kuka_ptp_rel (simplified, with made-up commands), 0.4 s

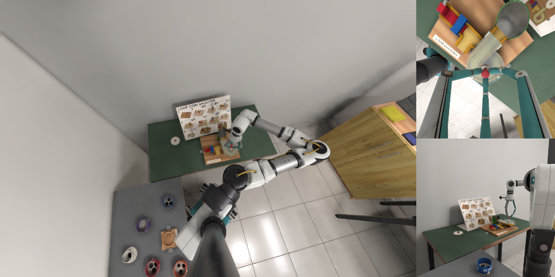R joints 89 125 -91 134 -92 85 -59, 183 -454 121, 0 0 -100, -38 -93 0, 16, tips 0 -15 199, 13 7 199, -12 7 199. Torso joints 344. Base. Head -48 64. Camera 50 -57 1048, 29 -32 -90, -74 -67 0

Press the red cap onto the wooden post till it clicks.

PTP_REL {A1 -0.04, A2 0.28, A3 -0.24, A4 0.08, A5 0.00, A6 -0.45, A7 -0.20}
GRIP(1.8)
